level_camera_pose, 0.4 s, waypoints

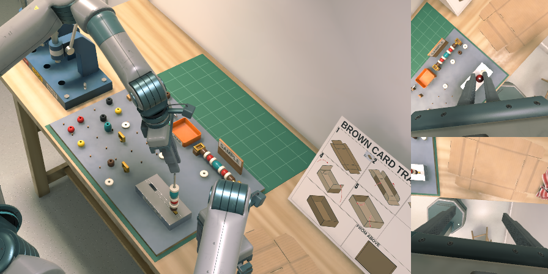R 97 1208 714, 0 100 0, 55 0 -84, 128. L -12 1250 1051, 26 97 -1, -4 0 -100, 20. Base. Camera 1480, 4 74 68, 100 -5 0
R524802429500600500555500416128 L497812513526597499496500400020 B500500500

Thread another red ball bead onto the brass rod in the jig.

L498813510525597500496501400000 B501500500
